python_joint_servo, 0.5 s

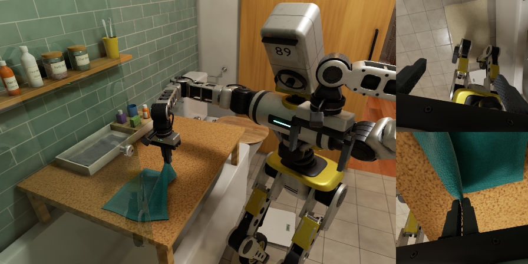R joints 100 77 -96 119 -85 94 21, 354 -334 98, -4 -1 -100, 36 -93 -1, 4. L joints 154 49 -107 121 -39 98 -111, 260 176 315, 0 0 -100, 0 -100 0, 110. Torso joints 308. Base. Camera 816 389 689, -57 -66 -49, -74 67 -4
right.servo_j([1.737, 1.349, -1.669, 2.076, -1.487, 1.646, 0.358])
right.gripper.move(0.004)
left.servo_j([2.690, 0.860, -1.874, 2.112, -0.678, 1.715, -1.937])
left.gripper.move(0.110)
torso.move(0.308)
base.move(0.000, 0.000, 0.000)

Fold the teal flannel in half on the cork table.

right.servo_j([1.647, 1.421, -1.689, 1.843, -1.568, 1.569, 0.053])
right.gripper.move(0.001)
